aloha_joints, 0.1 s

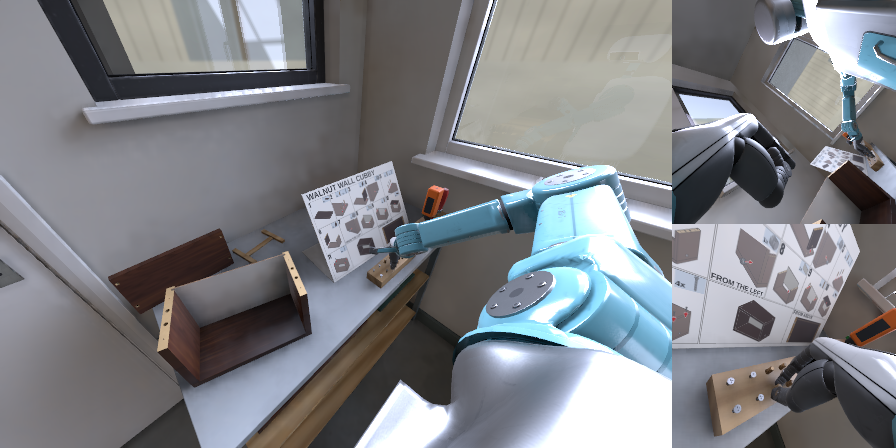R joints 34 92 -64 112 31 -58 107, 369 -552 826, 0 0 -100, 55 -83 0, 0, tips 15 40 123, 17 58 125, 7 44 66. L joints 1 36 13 129 124 -63 -64, 355 161 1072, 27 -81 -51, -3 52 -85, 0, tips 21 -44 80, 17 -48 124, 6 -44 74. Torso joints 300. Base. Head -44 37. Camera 133 -61 1370, 58 -56 -59, -70 -72 0
[0.023, 0.628, 0.233, 2.243, 2.159, -1.093, -1.123, 0.00, 0.021, -0.044, 0.080, 0.017, -0.048, 0.124, 0.006, -0.044, 0.074, 0.588, 1.599, -1.117, 1.949, 0.540, -1.007, 1.875, 0.00, 0.015, 0.040, 0.123, 0.017, 0.058, 0.125, 0.007, 0.044, 0.066, 0.300, 0.000, 0.000, 0.000, -0.773, 0.637]

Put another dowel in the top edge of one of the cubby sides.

[0.022, 0.627, 0.234, 2.244, 2.159, -1.094, -1.124, 0.00, 0.021, -0.044, 0.080, 0.017, -0.048, 0.124, 0.006, -0.044, 0.074, 0.595, 1.619, -1.108, 1.968, 0.560, -1.014, 1.864, 0.00, 0.017, 0.050, 0.120, 0.018, 0.051, 0.123, 0.007, 0.044, 0.067, 0.300, 0.000, 0.000, 0.000, -0.771, 0.638]
